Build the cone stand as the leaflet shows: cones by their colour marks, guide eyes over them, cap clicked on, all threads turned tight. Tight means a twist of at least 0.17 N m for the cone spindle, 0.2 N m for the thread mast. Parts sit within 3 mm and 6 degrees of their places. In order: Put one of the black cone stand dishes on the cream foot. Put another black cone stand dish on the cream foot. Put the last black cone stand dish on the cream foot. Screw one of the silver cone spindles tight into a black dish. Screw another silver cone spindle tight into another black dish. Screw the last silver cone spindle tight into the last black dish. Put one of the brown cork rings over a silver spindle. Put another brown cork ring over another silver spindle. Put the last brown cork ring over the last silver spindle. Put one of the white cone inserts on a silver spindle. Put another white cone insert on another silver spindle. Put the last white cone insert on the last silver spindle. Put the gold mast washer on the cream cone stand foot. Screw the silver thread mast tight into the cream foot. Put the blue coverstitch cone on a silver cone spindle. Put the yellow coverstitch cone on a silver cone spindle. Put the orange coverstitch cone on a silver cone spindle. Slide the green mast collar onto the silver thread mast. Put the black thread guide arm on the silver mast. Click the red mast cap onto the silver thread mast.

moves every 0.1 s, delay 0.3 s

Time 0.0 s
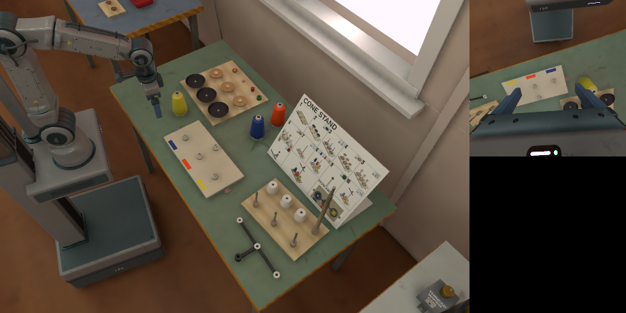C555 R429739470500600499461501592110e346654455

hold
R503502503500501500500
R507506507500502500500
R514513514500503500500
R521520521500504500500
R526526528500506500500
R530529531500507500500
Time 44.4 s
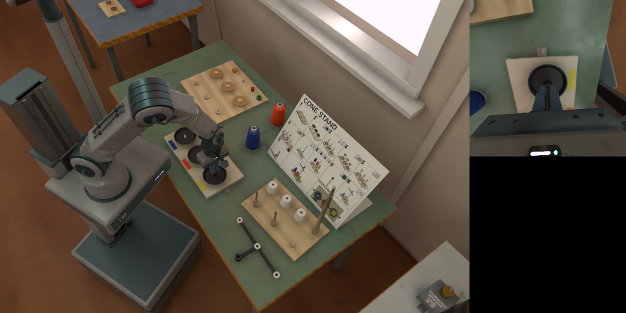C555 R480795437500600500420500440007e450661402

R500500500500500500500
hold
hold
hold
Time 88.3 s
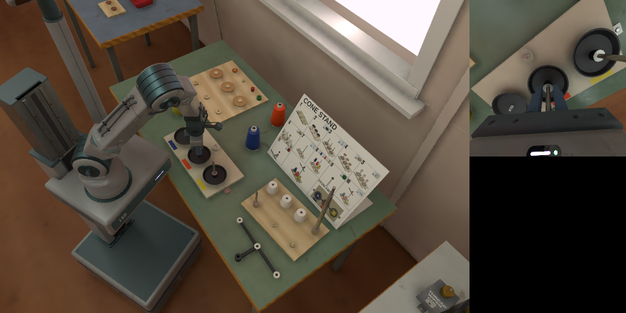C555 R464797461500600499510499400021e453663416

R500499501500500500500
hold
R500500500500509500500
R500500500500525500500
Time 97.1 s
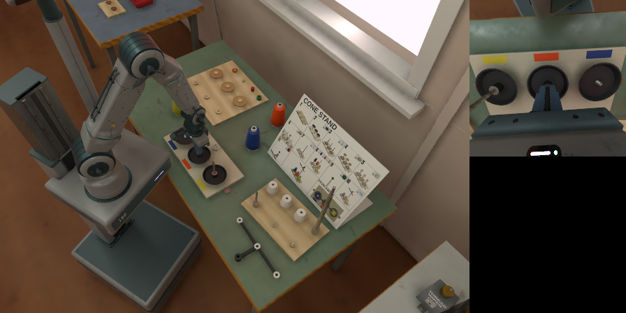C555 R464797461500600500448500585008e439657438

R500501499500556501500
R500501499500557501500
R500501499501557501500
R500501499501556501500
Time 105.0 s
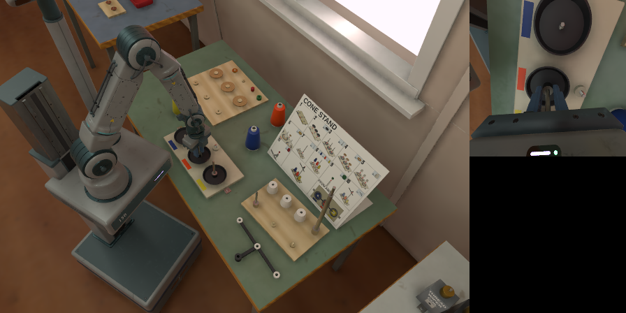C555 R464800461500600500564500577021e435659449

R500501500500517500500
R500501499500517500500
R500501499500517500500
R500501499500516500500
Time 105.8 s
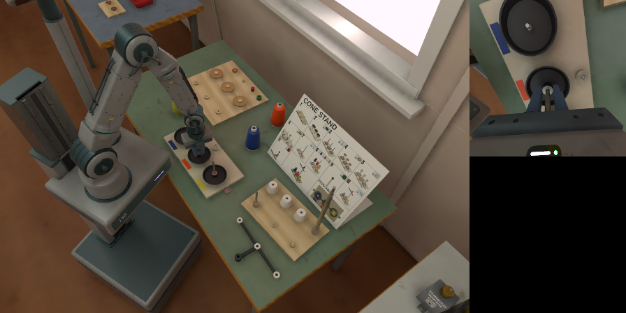C555 R464800461500600500592500539021e433659452

R500501499500505500500
R500501499500506500500
R499501500500510500500
R499501500500514500500
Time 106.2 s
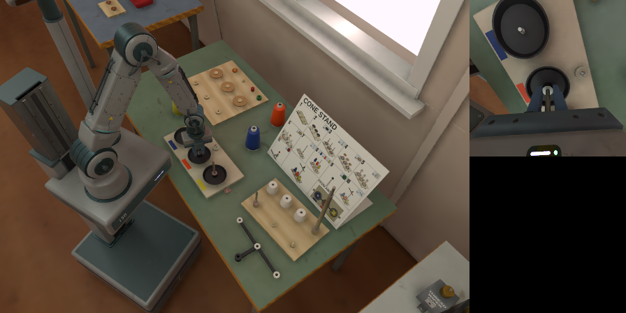C555 R464800461500600500596500529020e432659453

R500501500500516500500
R500501499500516500500
R500501499500513500500
R500500500500495500500
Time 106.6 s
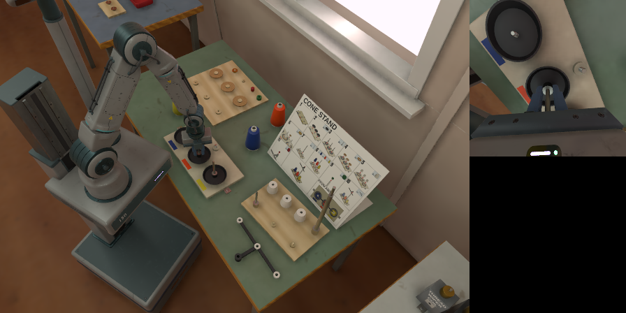C555 R464800461500600500599500516020e432660454

hold
hold
hold
hold
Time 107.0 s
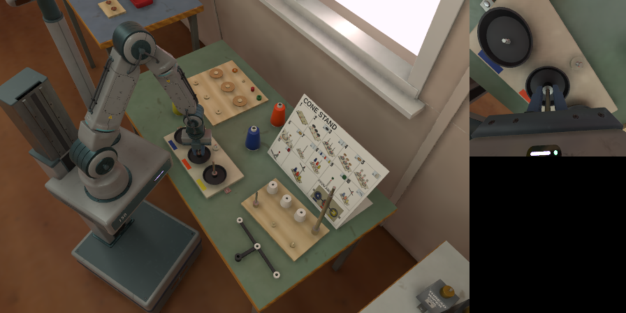C555 R464800461500600500600500506020e431660455

R500500500500505500500
R500500500500510500500
R500500500500509500500
hold
hold
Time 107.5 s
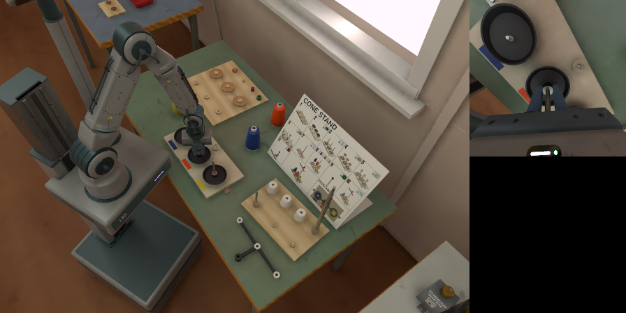C555 R464800461500600500600500507020e431660454

R500500500500501500510
hold
hold
hold
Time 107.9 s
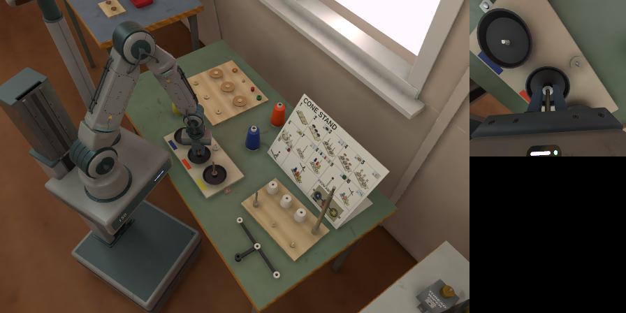C555 R464800461500600500600500500020e431660455

R500500500500497500500
R500500499500483500500
R500500499500467500500
R500500499500454500500
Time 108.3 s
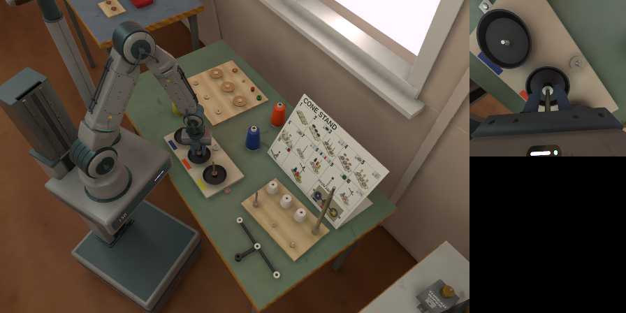C555 R464800461500600500600500500030e431660455

R500500500500447499500
R500500500500444499500
R500500500500444500500
R500500499500444500500
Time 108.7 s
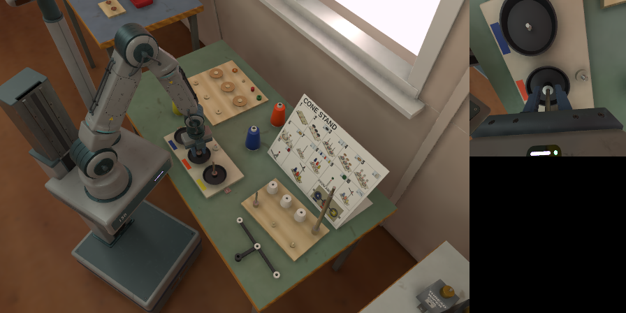C555 R464800461500600500587500550030e433659452

R501500499500445500500
R500499500500450500500
R500498500500457500500
R500491500500472500500
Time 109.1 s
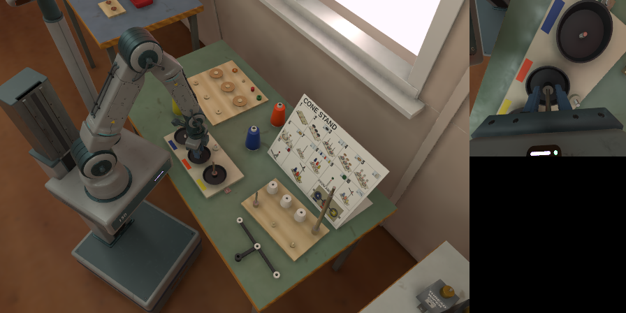C555 R464800461500600500522500598030e437659446

R500481500500485500500
R500467499500489500500
R500455499500488500500
R504448497500487500500
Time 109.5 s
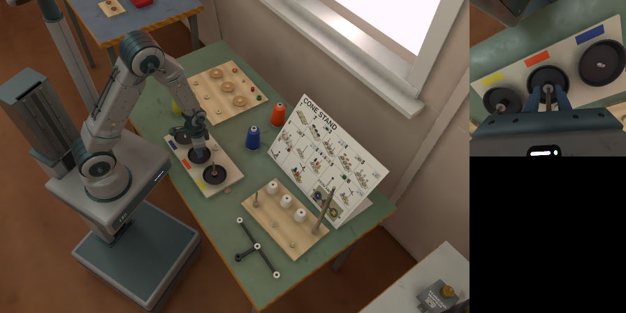C555 R464798461500600500469500595030e439658441

R510447496500488500500
R523454491500488500500
R535465486500488500500
R545483479500488500500
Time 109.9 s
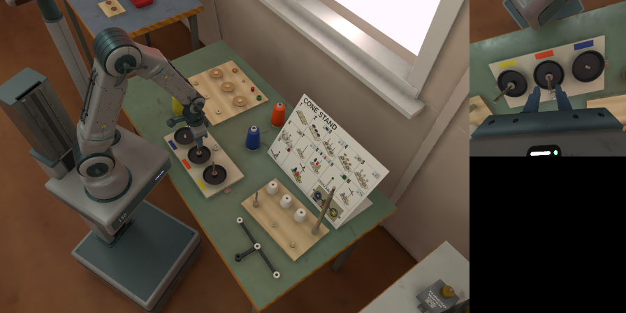C555 R465779460500600500453500588030e427648431

R549498475500488500497
R549506470500487500500
R547506466500487500500
R544506462500488499500
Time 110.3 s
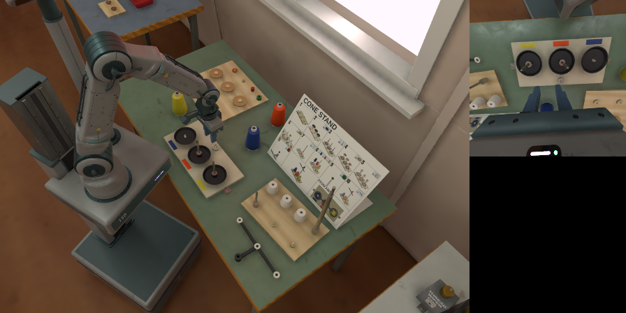C555 R481767453501600500438500578030e424646423

R541506459500488499500
R538506457500488499500
R535505454500488500500
R530506451500488500500
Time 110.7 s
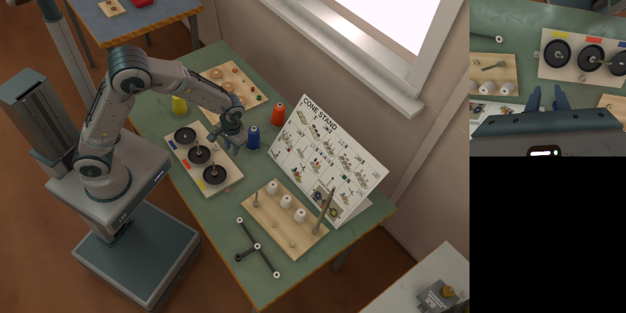C555 R500769438500600500425500566027e436651417

R525507450500488499500
R520509455500489499500
R516512463500490499500
R510515477499493499500
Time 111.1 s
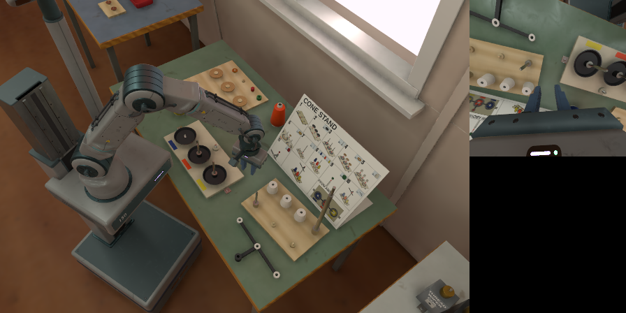C555 R514772419499600500414499551027e446657407

R505514488499496499500
R502508496
hold
R499500500500500500500
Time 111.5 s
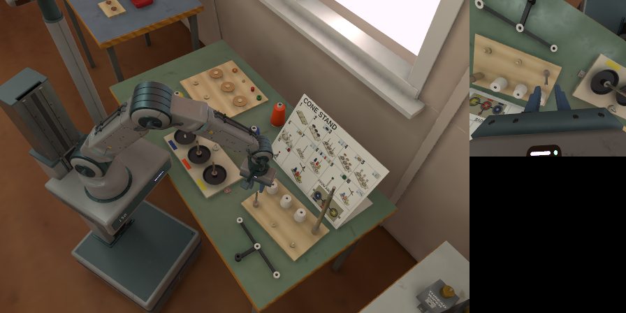C555 R520778405500600500408500539027e451662399

hold
R500501500
R501507500
R501514501
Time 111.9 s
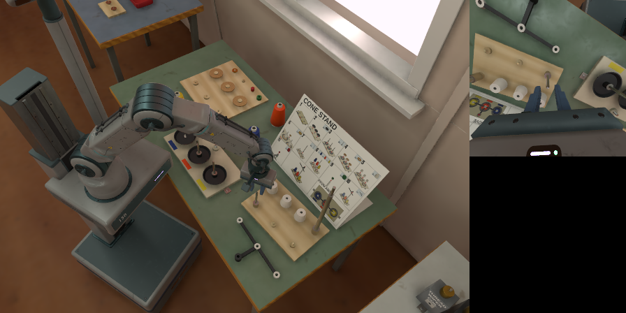C555 R520779405500600500408500539027e452663398

R501524501
R500531501
R500534500
R500531500
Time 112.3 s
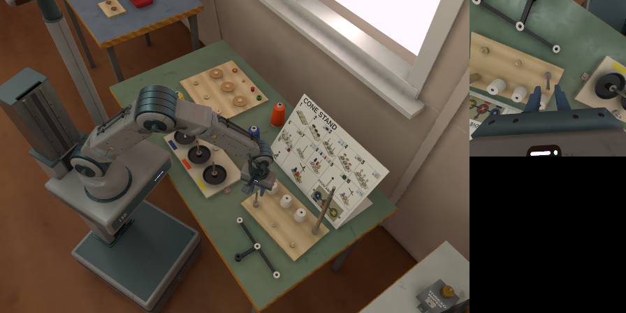C555 R520784405500600500408500539027e455666398

R500523500
R500516500
R500508500500500500500
hold
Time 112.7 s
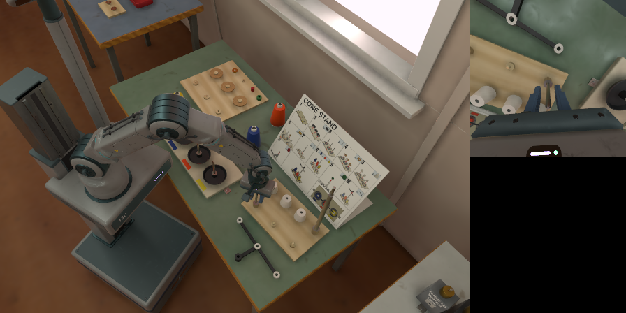C555 R520797405500600500408500539027e461673398

hold
R499500500500500500473
R500500500
hold
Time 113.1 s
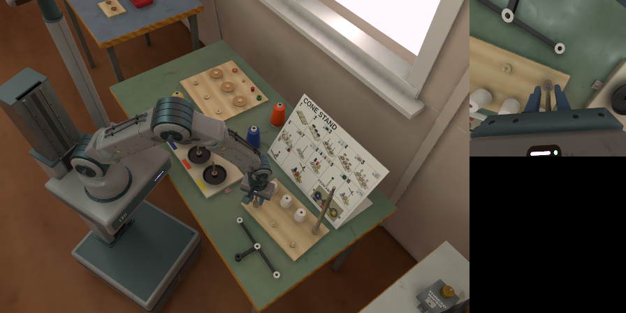C555 R520799405500600500408500539027e462674398

hold
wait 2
R500491500500497500500
R499483501500494500500
R497475505500491500500
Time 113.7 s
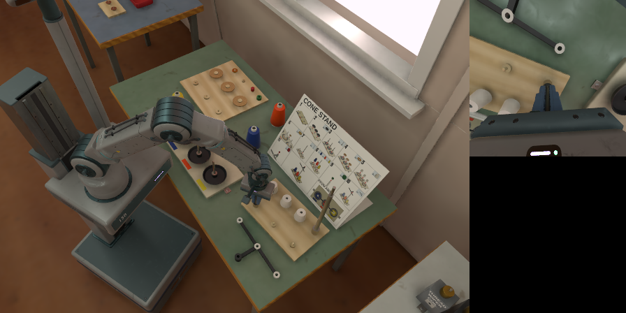C555 R520799405500600500408500539008e462674398

R494474512500489500500
R487479526500485500500
R481487539500482500500
R477494546500481500500
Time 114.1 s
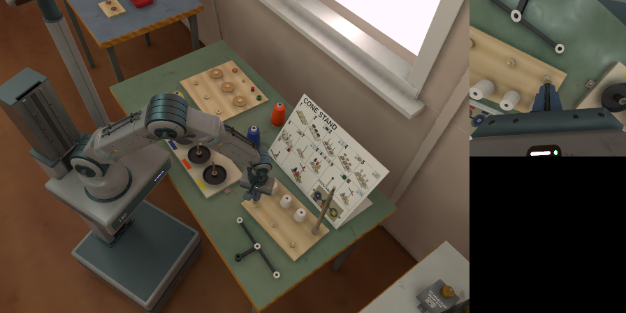C555 R519792407500600500404500529008e459671397

R476497547500481500500
R474499545500480500500
R472499545500480500500
R470499543500481500500
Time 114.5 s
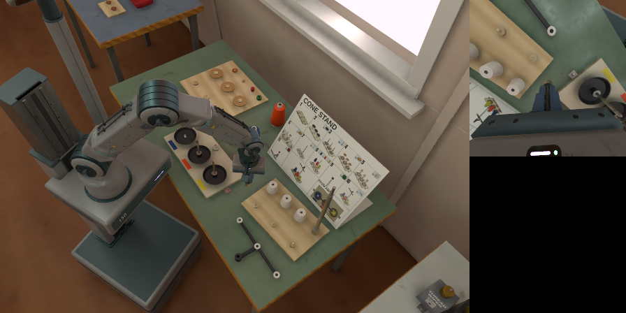C555 R511787423500600500400500504008e454665403

R469498542500481500500
R467499540500481501500
R465499539500480501500e491493520
R464499538500480500500
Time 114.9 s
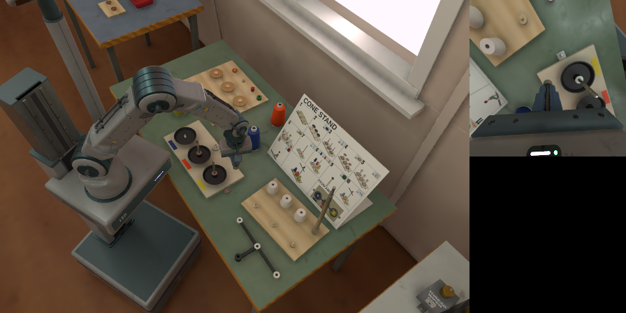C555 R499787441501600500403500475008e451661411

R463499538501481500500
R462499536501481500500
R461499534500481500500
R459499532500481500500
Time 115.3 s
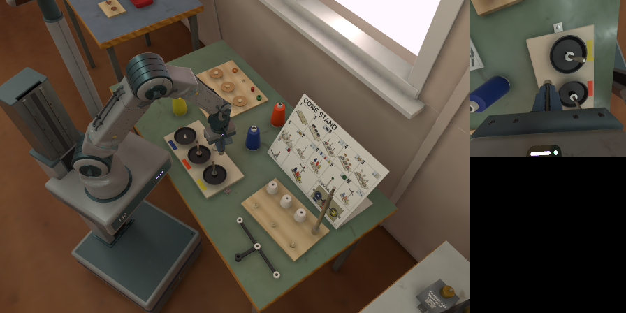C555 R485786458500600500414500448008e447658419

R457499531500481500500
R456500528500481500500
R456501526500481500500
R462505523500483501500
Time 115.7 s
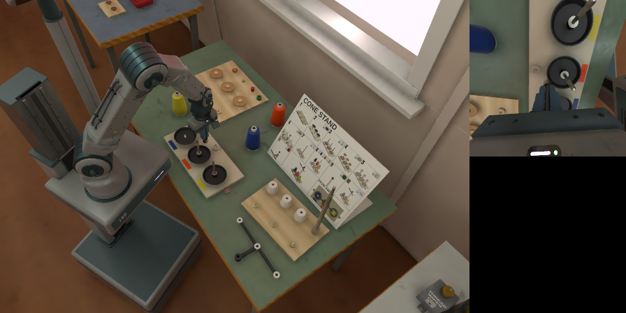C555 R468786472500600500432500427008e443656426

R469508519500485501500
R480511512500489500500
R489511506500493500500
R496507502
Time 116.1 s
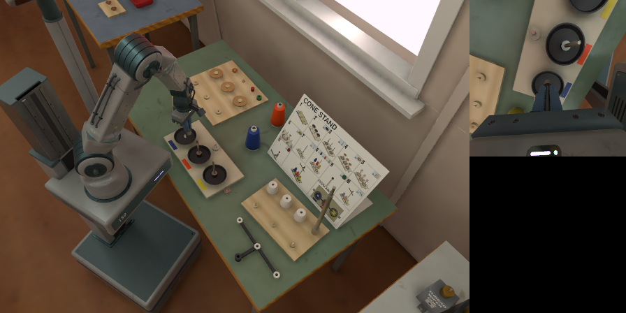C555 R451787483500600500453500412008e438655434

R499503500
hold
hold
hold
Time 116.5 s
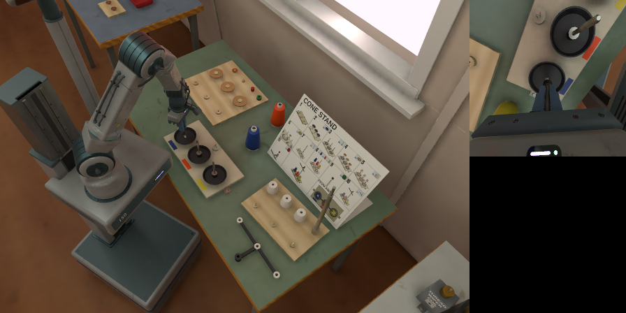C555 R447791486500600500461500408008e439657439

R501501500
R501502500
R502503501
R501504500
R500504500
